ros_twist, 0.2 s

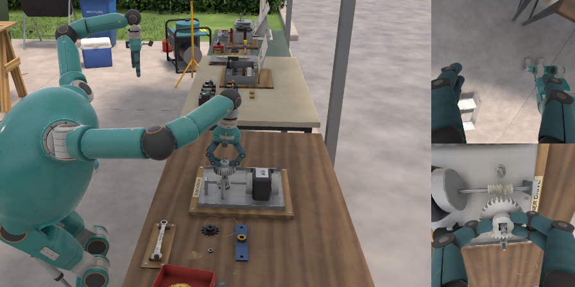R 572 -266 108, -6 1 -100, -96 28 6, 24, tips 0 -22 130, 12 18 131, -12 19 131. L 349 499 237, 0 0 -100, 0 -100 0, 126, tips 0 75 145, 12 -74 147, -12 -74 147. Base. Camera 240 -1543 829, 21 88 -44, 97 -23 0

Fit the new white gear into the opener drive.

right_twist: {linear: {x: 0.000, y: 0.000, z: -0.025}, angular: {x: 0.00, y: 0.00, z: 0.00}}
right_gripper: {position: 0.009}
right_thumb: {thumb_x: 0.000, thumb_y: 0.000, thumb_z: 0.000}
right_index: {index_x: 0.000, index_y: 0.000, index_z: 0.000}
right_middle: {middle_x: 0.000, middle_y: 0.000, middle_z: 0.000}
left_twist: {linear: {x: 0.000, y: 0.000, z: 0.000}, angular: {x: 0.00, y: 0.00, z: 0.00}}
left_gripper: {position: 0.126}
left_thumb: {thumb_x: 0.000, thumb_y: 0.000, thumb_z: 0.000}
left_index: {index_x: 0.000, index_y: 0.000, index_z: 0.000}
left_middle: {middle_x: 0.000, middle_y: 0.000, middle_z: 0.000}
cmd_vel: {linear: {x: 0.000, y: 0.000}, angular: {z: 0.00}}
